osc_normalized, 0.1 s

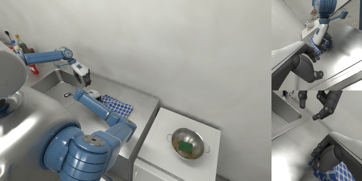R 603 256 81, 0 1 -100, 100 8 0, 13, tips 20 35 177, 34 69 178, 9 70 177, -14 57 94, -30 56 84. L 685 401 195, -1 -1 -100, 0 100 -1, 50, tips 21 -31 177, 34 -102 178, 9 -102 178, -14 -57 94, -30 -55 85. Camera -10 -437 1149, 63 29 -72, 45 -89 3

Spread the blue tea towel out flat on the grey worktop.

[0.000, 0.000, 0.000, 0.000, 0.000, 0.000, 1.00, 0.006, 0.077, -0.031, -0.008, -0.036, -0.014, 0.000, -0.038, -0.020, 0.000, -0.006, 0.000, 0.000, 0.000, 0.000, 0.000, 0.000, 0.000, 0.000, 0.000, 0.000, 0.27, 0.000, 0.000, 0.000, 0.000, 0.000, 0.000, 0.000, 0.000, 0.000, 0.000, 0.000, 0.000, 0.000, 0.000, 0.000]
